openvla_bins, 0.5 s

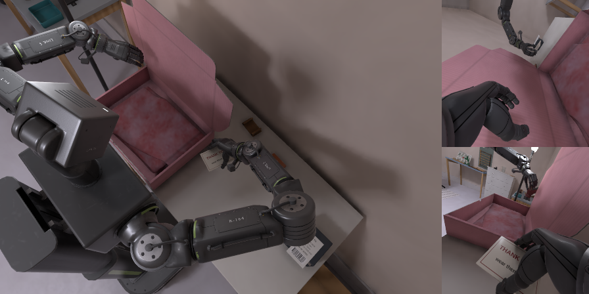R -14 36 1071, -36 50 79, -54 -80 26, 70, tips 13 -2 105, 18 83 106, 3 78 105, -11 76 102, -23 78 90. L -322 -315 1107, 42 14 90, -85 -29 44, 40, tips 13 -13 104, 18 -65 105, 3 -66 105, -10 -66 102, -23 -67 92. Base. Camera 1140, 6 -40 -92

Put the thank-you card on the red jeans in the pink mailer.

38 107 131 130 116 100 177 128 128 128 127 128 128 128 128 128 128 129 127 128 128 128 128 128 128 128 128 128 125 128 128 128 128 128 128 128 128 128 128 128 128 128 128 128 128 128 128
